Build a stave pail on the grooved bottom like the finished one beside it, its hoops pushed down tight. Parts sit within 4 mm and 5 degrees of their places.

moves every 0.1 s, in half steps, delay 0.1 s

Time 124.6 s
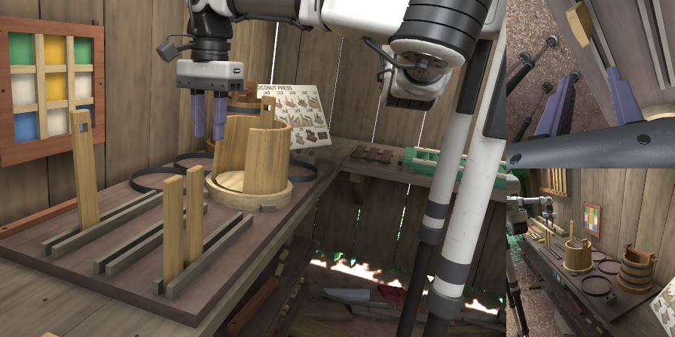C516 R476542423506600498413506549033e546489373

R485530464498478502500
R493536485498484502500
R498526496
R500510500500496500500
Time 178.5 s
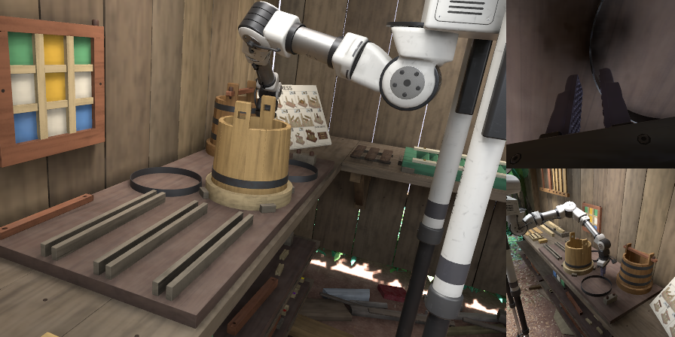C516 R507594581494600499600506507019e497493503

R500520500e500512504
R500508500e502500502
hold
R500500500500500500481
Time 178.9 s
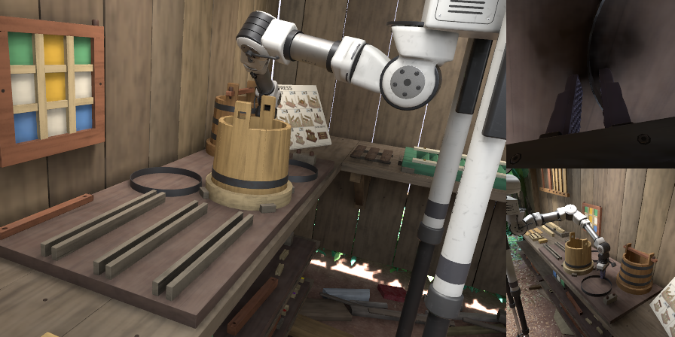C516 R507598581494600499600506507019e497494504

hold
hold
hold
hold
hold
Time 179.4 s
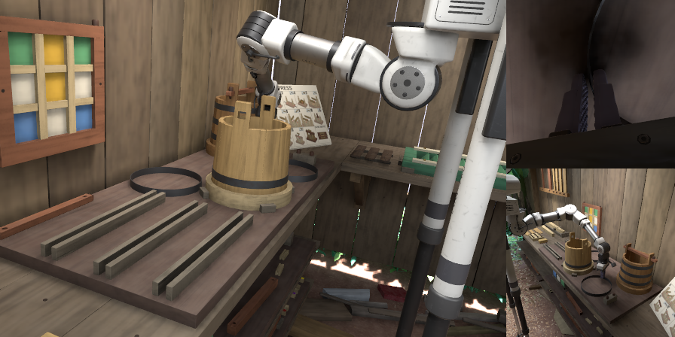C516 R507598581494600499600506507003e497494504

hold
hold
R500482500
R500460500
R502436500
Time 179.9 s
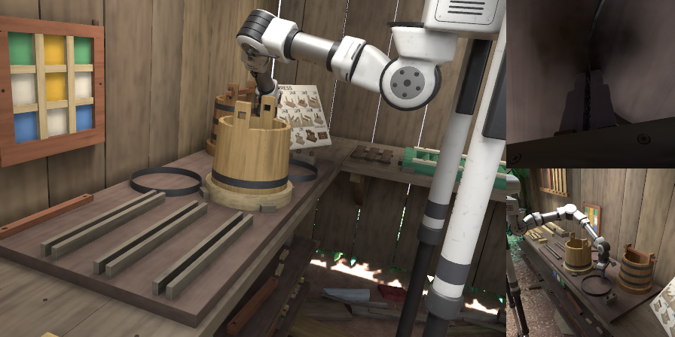C516 R507595581494600499600506507003e497492503

R502422500500500498500
R500410500
R500404498e497462474
R500400498e495472473
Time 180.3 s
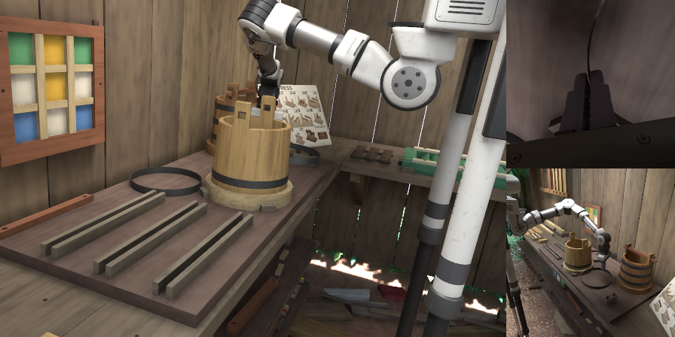C516 R507579581494600500600506507003e497485500

R498402496e491482471
R495404491e489488469
R490404483e484496462
R486406477e482502462
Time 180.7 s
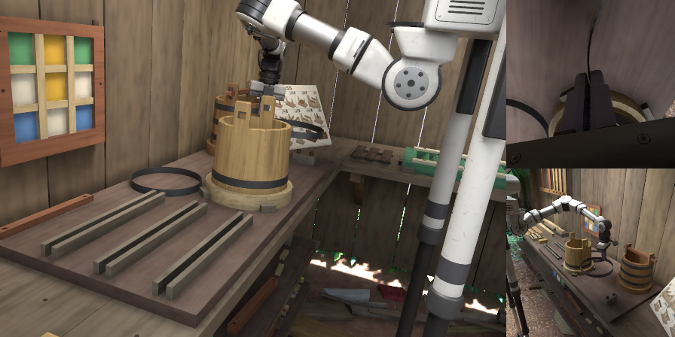C516 R506556579494600500600506507003e495480492

R484408474e485498464
R484408474e489496467
R483408472500504500500e491494471
R483416472500510498500
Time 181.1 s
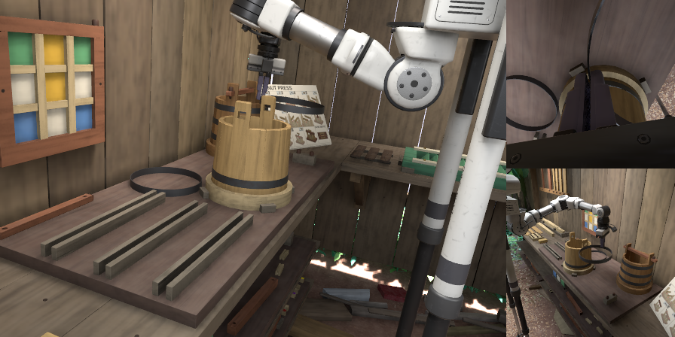C516 R502536573494600500600506506003e492479484

R483428472498514498500
R481448468498516498500
R476466461500516500500
R467486448500516500500
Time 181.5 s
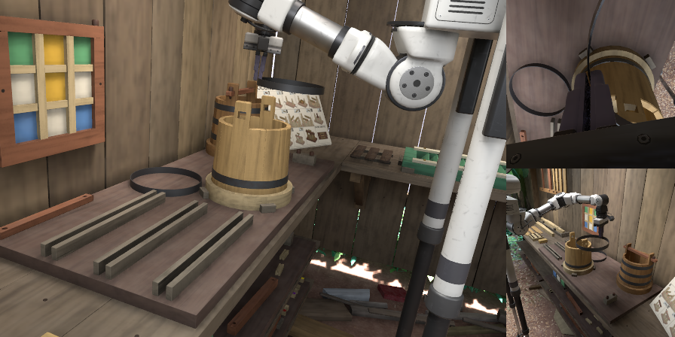C516 R498525567494600501600506495003e491475477

R458496434498518498500
R453502425498520498500
R450502419500520498500
R448502416500522498500
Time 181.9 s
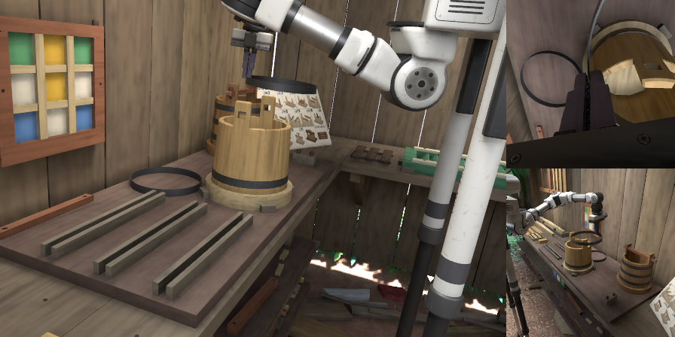C516 R488524551495600501598506481003e488477461

R450504419498522498500
R455508429498518498500
R462510440498516498500
R472512455498512500500
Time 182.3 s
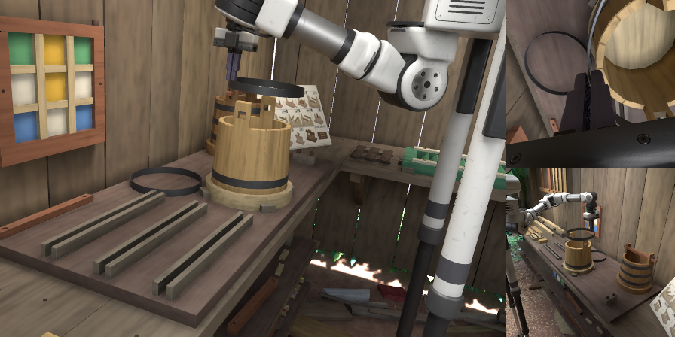C516 R479526536496600502594505467003e488480446

R483514470498510500500
R491510485
hold
hold
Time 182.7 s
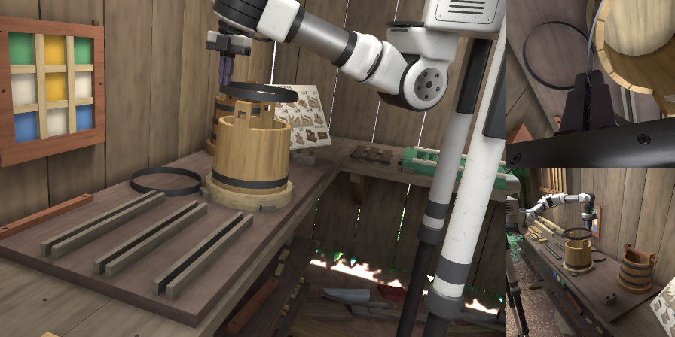C516 R476528532495600501593505462003e488482443

R500498500500500498500
hold
hold
R498516500500498502500
R498536500502498504500
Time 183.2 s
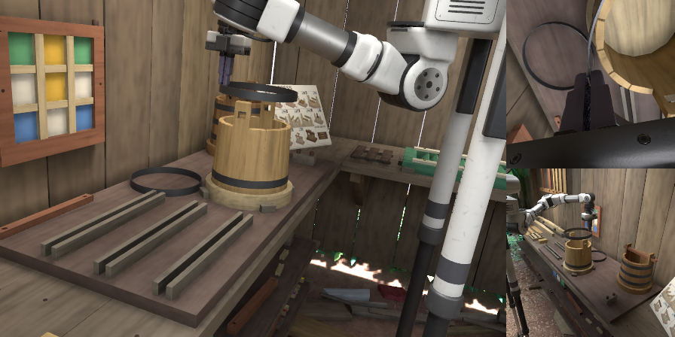C516 R476528532496600502593505463003e488482442

R498554500
R498562500
R500556500
R502544500
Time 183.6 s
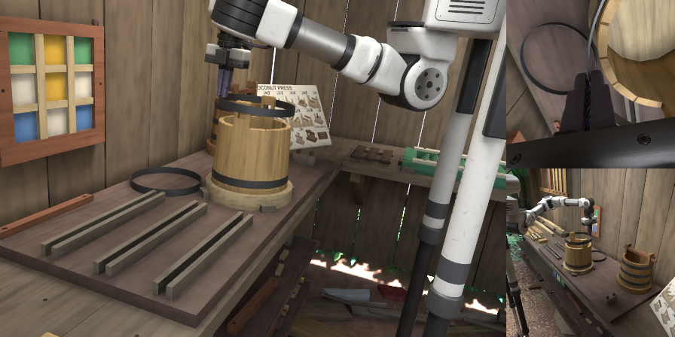C516 R476540532494600502593507463003e486487441

R500530500
R498518500
R500510500500500502500
R500508500502500504500
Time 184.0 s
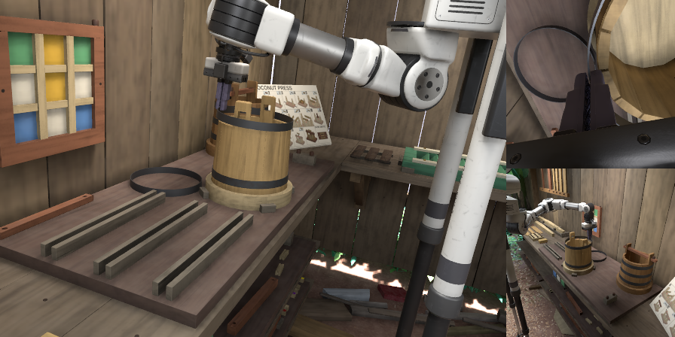C516 R475546532494600503593507463003e486489441

R500506500503500508500
R502508498507500513500
R504508498508500519500
R506506497508500521500
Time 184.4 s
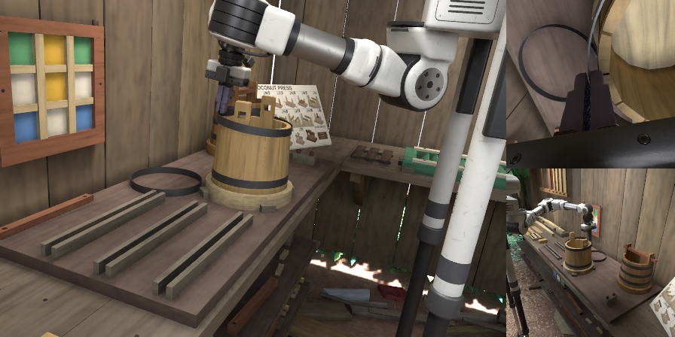C516 R476547532485599506592516464003e486489438

R506502499508500519500
R504502498506500517500
R502500498505498513500
R500498500505500511500
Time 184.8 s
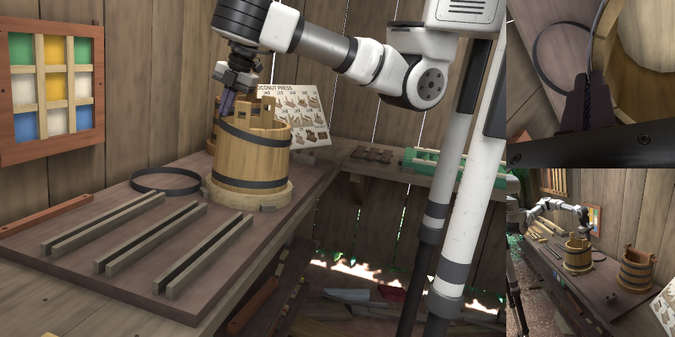C516 R477548531473596511589529465003e488487435

R500498500505500509500
R500500500503500506500
hold
hold
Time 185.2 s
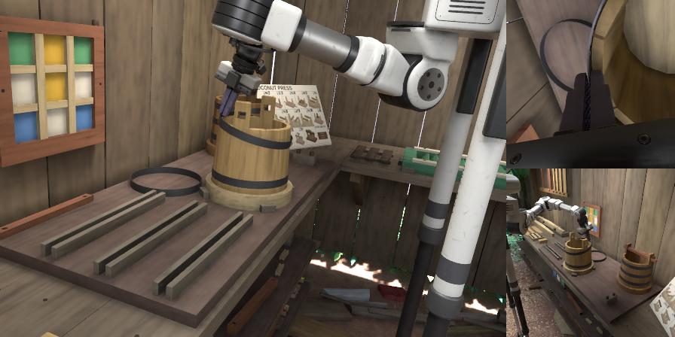C516 R477548531468594513587534466003e488487434

R498502500500500502511
hold
hold
hold
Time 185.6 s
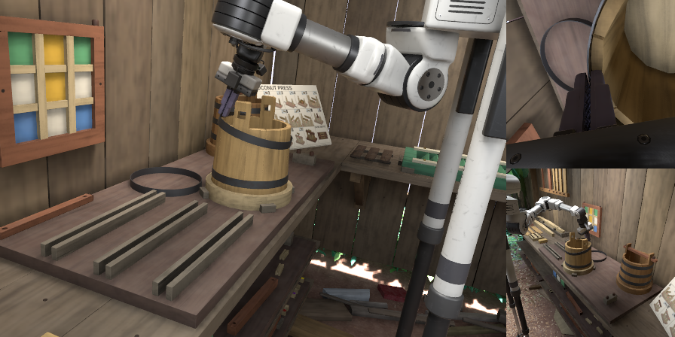C516 R477548531468594513587535466003e488487435

hold
hold
hold
hold
R502496500500498500500
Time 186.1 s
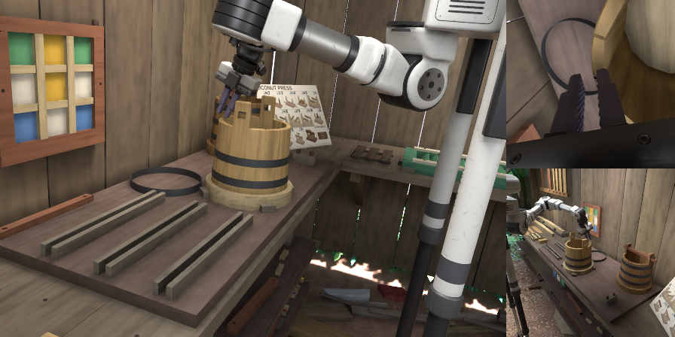C516 R477548531467594513587535466014e488487434

R506484499496494498500
R506472499493486493500
R500470500486470482500
R492478503479456474486
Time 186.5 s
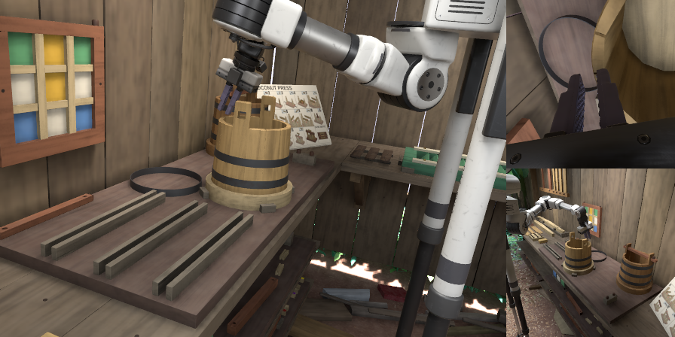C516 R478544531470595507591531471014e488483439

R485486507475448467500
R481492510476446463500
R479500510480444460500
R479506508484444460500
